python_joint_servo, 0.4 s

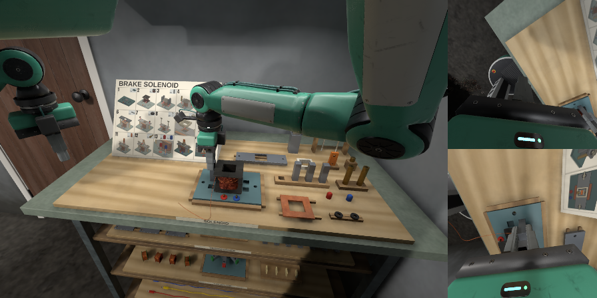R joints 23 33 -55 101 36 -88 -29, 454 -170 92, 0 -1 -100, 99 -16 0, 17. L joints 13 39 -46 123 37 -99 95, 377 194 177, 1 -1 -100, 64 -77 1, 0. Torso joints 945. Base. Camera -66 -195 448, 86 -2 -50, -3 -100 0
right.servo_j([0.394, 0.570, -0.966, 1.768, 0.637, -1.539, -0.509])
right.gripper.move(0.017)
left.servo_j([0.230, 0.686, -0.806, 2.151, 0.640, -1.736, 1.662])
left.gripper.move(0.000)
torso.move(0.945)
base.move(0.000, 0.000, 0.000)

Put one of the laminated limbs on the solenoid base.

right.servo_j([0.392, 0.566, -0.968, 1.757, 0.635, -1.531, -0.513])
right.gripper.move(0.032)
